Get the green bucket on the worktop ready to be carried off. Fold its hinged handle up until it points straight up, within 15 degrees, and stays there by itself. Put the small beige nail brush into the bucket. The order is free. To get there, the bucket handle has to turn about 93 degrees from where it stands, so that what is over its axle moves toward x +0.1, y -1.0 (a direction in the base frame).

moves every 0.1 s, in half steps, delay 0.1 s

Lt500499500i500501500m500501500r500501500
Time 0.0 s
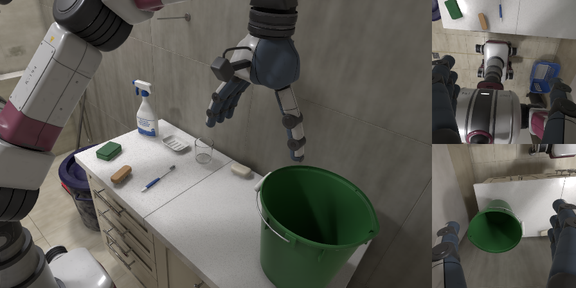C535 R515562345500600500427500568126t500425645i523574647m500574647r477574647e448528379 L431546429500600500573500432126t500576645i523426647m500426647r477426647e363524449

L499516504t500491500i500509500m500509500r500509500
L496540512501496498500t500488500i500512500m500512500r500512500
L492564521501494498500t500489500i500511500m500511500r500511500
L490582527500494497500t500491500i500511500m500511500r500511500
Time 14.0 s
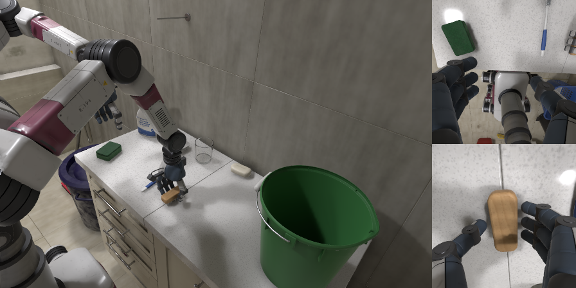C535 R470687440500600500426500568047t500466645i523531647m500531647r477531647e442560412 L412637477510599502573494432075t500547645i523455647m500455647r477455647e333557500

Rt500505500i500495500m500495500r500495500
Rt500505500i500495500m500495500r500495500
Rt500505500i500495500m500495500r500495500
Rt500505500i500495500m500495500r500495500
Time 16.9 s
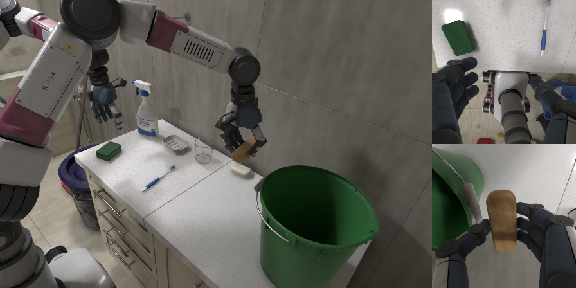C535 R526614409516599504424509564031t500475644i523523647m500523647r477523647e443533391 L412637477510599502573494432075t500547645i523455647m500455647r477455647e333557500

R597480446501498491500e561536490
R598490444501498491500e567540481
R598496444501498488500e572536468
R598502444501498488500e575536453
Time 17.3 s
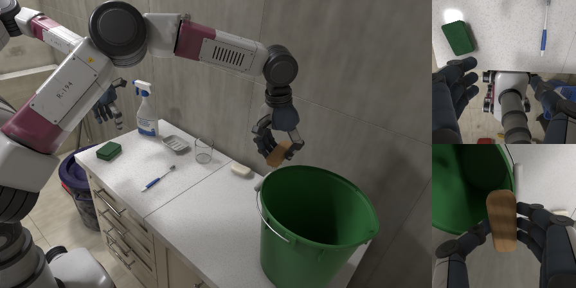C535 R547609398521598505424513563031t500475644i523523647m500523647r477523647e457541388 L412637477510599502573494432075t500547645i523455647m500455647r477455647e333557500

R597504446501498491500
R592506450501498491500
R578504459501498491500
R559502468503498492500
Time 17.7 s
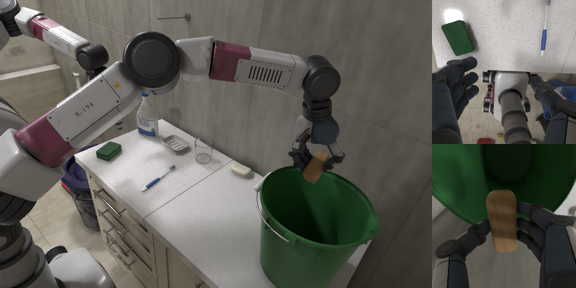C535 R568610387527596506423517562031t500475644i523523647m500523647r477523647e473551377 L412637477510599502573494432075t500547645i523455647m500455647r477455647e333557500

R535500481
R515500493500500497500
R503500500
hold
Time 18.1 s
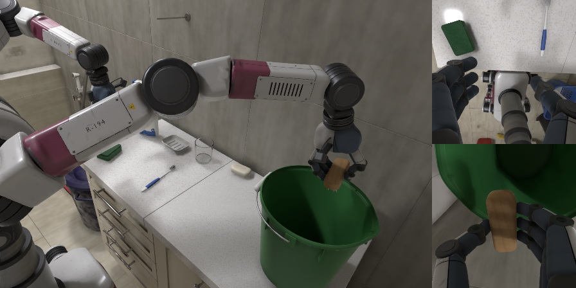C535 R577610382530595507423519561031t500475644i523523647m500523647r477523647e480558371 L412637477510599502573494432075t500547645i523455647m500455647r477455647e333557500

hold
R500508500e502510511 L500506500
R500526503e500534527 L502524501e503512502
R502544504e503554541 L500542503497500500500e507526505
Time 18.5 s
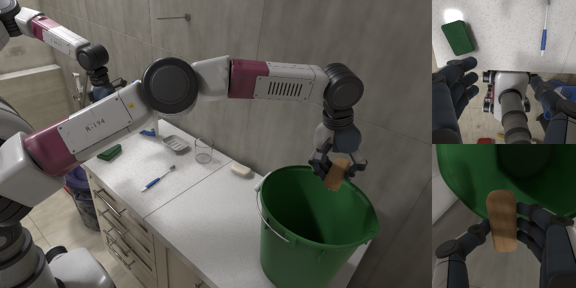C535 R576610382530595507424519561031t500475644i523523647m500523647r477523647e480558372 L412637477510599502573494432075t500547645i523455647m500455647r477455647e333558500

R503550502499500502500e502560546 L500548503e507534507
R500536500500500500500e502550543 L502538501e504530508
R497516498e499536533 L498520499503500500500e502516504
R497498498501500498500e498518520 L497502498e500502500
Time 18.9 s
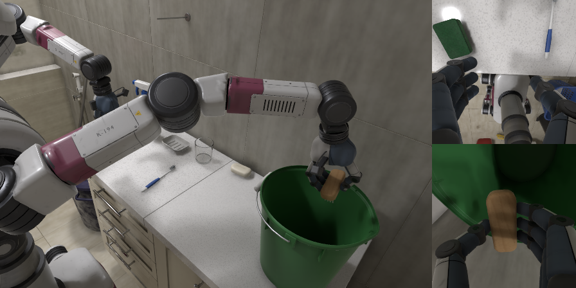C535 R577620383529595507423519561031t500475644i523523647m500523647r477523647e480570381 L412647477510600500573493432075t500547645i523455647m500455647r477455647e335564501

Le500494497
hold
hold
hold
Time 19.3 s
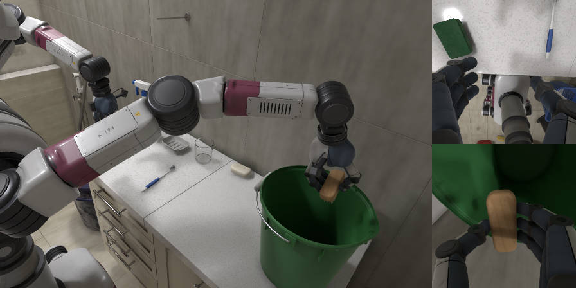C535 R576619382530595507424519561031t500475644i523523647m500523647r477523647e480572383 L411646477510599502573494432075t500547645i523455647m500455647r477455647e334564501

hold
Re497482490
Re496470478
Re495466472
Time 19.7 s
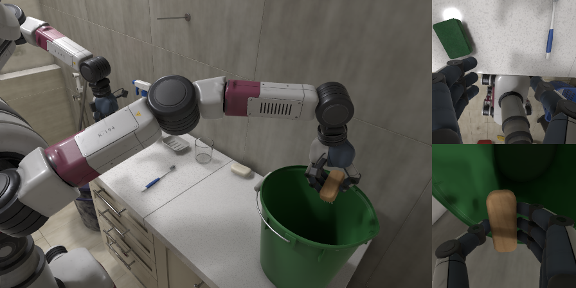C535 R576620382530595507424520561031t500475644i523523647m500523647r477523647e480571383 L412647477510599501573494432075t500547645i523455647m500455647r477455647e335564501

Re498474474
Re500476473
Re499476470
hold
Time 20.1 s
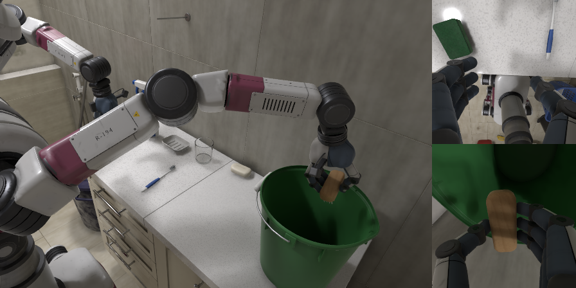C535 R577620383530595507424520561031t500475644i523523647m500523647r477523647e479563375 L412647477510599501573494432075t500547645i523455647m500455647r477455647e335564501

hold
hold
hold
R498502499
